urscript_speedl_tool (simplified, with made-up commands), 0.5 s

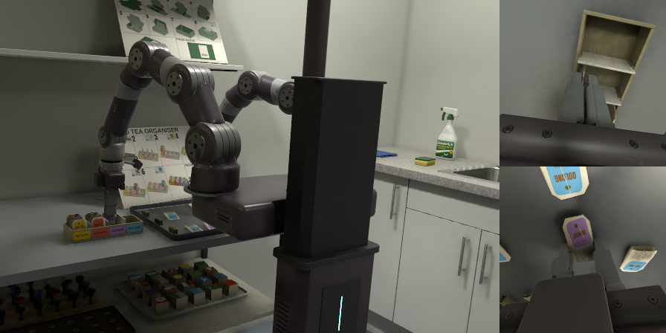R -115 440 1606, 5 99 -13, 84 2 54, 30. L -394 408 1388, -4 100 6, 58 7 -81, 7. Base. Camera 475, 1 18 98, 100 -5 0

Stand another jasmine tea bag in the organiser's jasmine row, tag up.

right: speedl(in_tool([0.001, -0.128, -0.112, 0.61, 0.24, -1.35]), a=5)
right: rq_move(181)
left: speedl(in_tool([0.026, -0.008, -0.114, -0.07, 0.34, -0.80]), a=5)
left: rq_move(180)
set_base([0.000, 0.000, 0.000])
